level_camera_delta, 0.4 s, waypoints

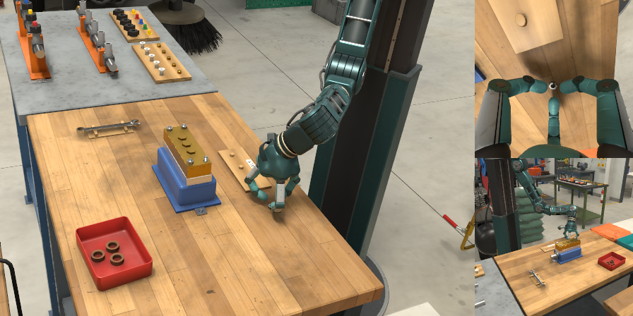R 151 792 1017, 1 100 1, 92 0 -39, 24, tips 0 -21 136, 17 10 136, -18 10 137. Base. Camera 807, 5 55 83, 100 -9 0

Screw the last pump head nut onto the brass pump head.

R497516499500500500501t500500500i500500500m500500500 B500500500
